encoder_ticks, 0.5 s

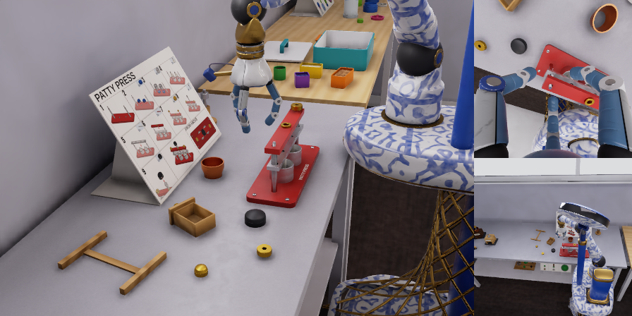R joints -64 28 -26 91 13 65 129, 399 342 198, -1 0 -100, -6 -100 0, 57, tips 0 -36 147, 31 18 146, -31 18 147. Torso joints 576. Base. Camera 59 1421 669, 30 -84 -45, -95 -32 -3
1319,2363,1754,3086,2199,2783,3511,57,0,-36,147,31,18,146,-31,18,147,576,0,0,2048

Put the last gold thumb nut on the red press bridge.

1336,2432,1872,3031,2163,2752,3199,57,0,-36,147,32,18,146,-32,18,147,576,0,0,2048
